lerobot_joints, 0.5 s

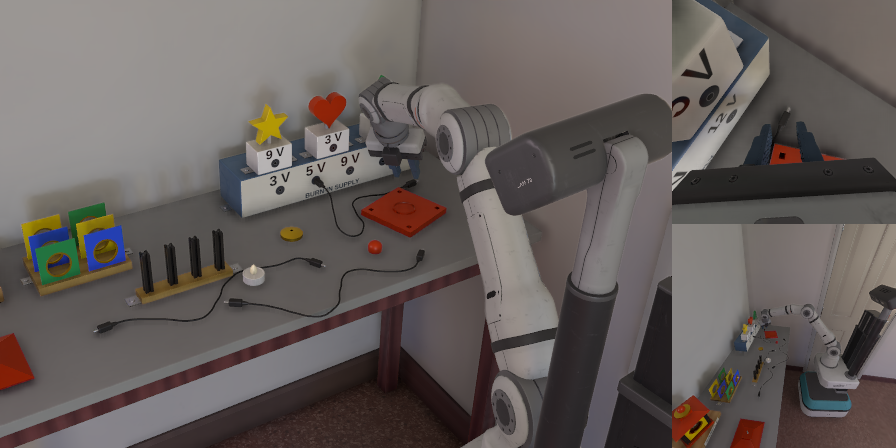R joints 18 38 73 -28 57 53, 690 -299 782, 11 -45 -88, -86 -49 15, 32. Torso joints 216. Camera -496 824 1696, 66 -52 -54, -61 -79 2
{"j1.pos": 18.1, "j2.pos": 38.3, "j3.pos": 72.5, "j4.pos": -28.3, "j5.pos": 56.9, "j6.pos": 53.2, "grip.pos": 29, "t1.pos": 216.1}

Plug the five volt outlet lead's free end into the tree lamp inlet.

{"j1.pos": 20.8, "j2.pos": 37.3, "j3.pos": 76.7, "j4.pos": -23.3, "j5.pos": 48.4, "j6.pos": 52.5, "grip.pos": 29, "t1.pos": 216.1}
